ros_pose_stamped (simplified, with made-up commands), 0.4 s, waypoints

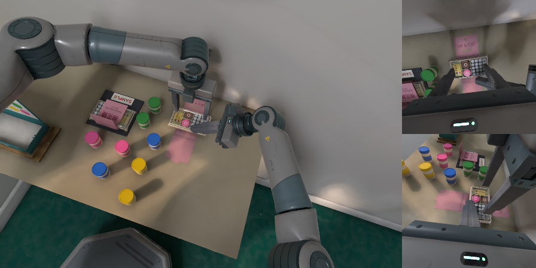R 665 7 841, -21 72 -66, 96 28 0, 0. L 703 50 860, 0 0 -100, 28 -96 0, 88. Base. Camera 356 -167 1566, 38 18 -91, 54 -84 6
right_pose: {position: {x: 0.6646, y: 0.0066, z: 0.8411}, orientation: {x: -0.547, y: -0.728, z: -0.250, w: 0.330}}
right_gripper: {position: 0.0000}
left_pose: {position: {x: 0.7034, y: 0.0497, z: 0.8600}, orientation: {x: -0.990, y: -0.143, z: 0.000, w: 0.001}}
left_gripper: {position: 0.0878}
base: {forward: 0.0000, left: 0.0000, turn_left: 0.000}

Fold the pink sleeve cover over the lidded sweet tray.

right_pose: {position: {x: 0.6644, y: 0.0065, z: 0.8412}, orientation: {x: -0.546, y: -0.728, z: -0.251, w: 0.330}}
right_gripper: {position: 0.0004}
left_pose: {position: {x: 0.6256, y: 0.0272, z: 0.9143}, orientation: {x: -0.990, y: -0.143, z: 0.000, w: 0.001}}
base: {forward: -0.0002, left: 0.0000, turn_left: 0.000}
